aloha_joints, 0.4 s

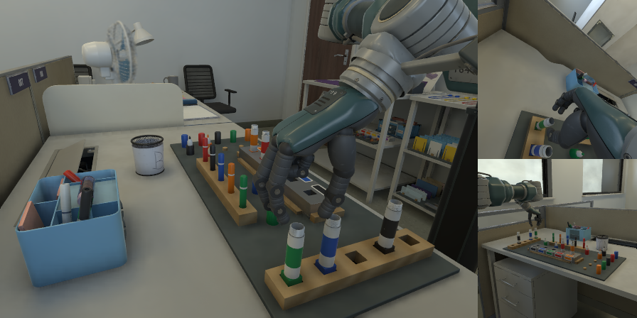R joints 90 -8 -99 57 -122 79 -92, 657 167 135, 0 1 -100, 95 -30 0, 36, tips 15 22 124, 23 72 126, 6 73 125, -10 40 66, -22 39 59. Torso joints 622. Base. Camera 840 393 304, -38 -85 -36, -92 40 3
[1.575, -0.146, -1.728, 0.986, -2.136, 1.375, -1.598, 0.38, 0.015, 0.022, 0.124, 0.023, 0.072, 0.126, 0.006, 0.073, 0.125, -0.010, 0.040, 0.066, -0.022, 0.039, 0.059, 0.622, 0.000, 0.000, 0.000]

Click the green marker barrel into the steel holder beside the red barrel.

[1.560, -0.139, -1.705, 0.990, -2.162, 1.385, -1.606, 0.37, 0.015, 0.022, 0.124, 0.023, 0.073, 0.125, 0.006, 0.073, 0.125, -0.010, 0.040, 0.066, -0.021, 0.039, 0.060, 0.622, 0.000, 0.000, 0.000]
